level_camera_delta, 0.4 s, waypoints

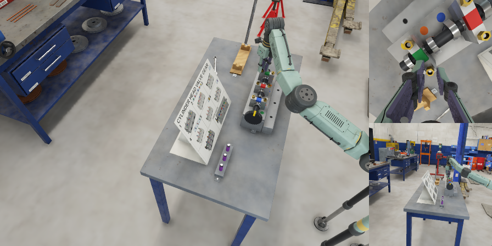R 381 928 1051, 0 100 0, -85 0 -53, 21. Base. Camera 1107, -2 80 60, 100 3 0

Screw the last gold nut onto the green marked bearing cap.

R499500498500398500500
